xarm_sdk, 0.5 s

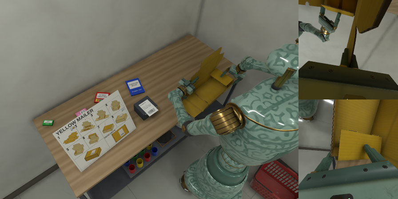R 452 -259 874, 27 22 -94, 72 60 35, 97. L 515 -5 953, 22 -96 20, 97 22 1, 2. Base. Camera -220 761 2057, 52 -28 -80, -46 -89 1
right.set_servo_cartesian([451.6, -258.6, 873.7, 159.4, 0.1, 129.5])
right.set_gripper_position(746)
left.set_servo_cartesian([515.2, -5.2, 953.5, 2.3, 78.5, -74.9])
left.set_gripper_position(19)
base.move(0.0, 0.0, 0.0)

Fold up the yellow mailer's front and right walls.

right.set_servo_cartesian([449.9, -259.6, 864.3, 154.1, -0.2, 126.3])
right.set_gripper_position(740)
left.set_servo_cartesian([514.8, -5.2, 953.1, 2.5, 78.8, -75.0])
left.set_gripper_position(0)
base.move(-0.1, 0.0, 0.0)
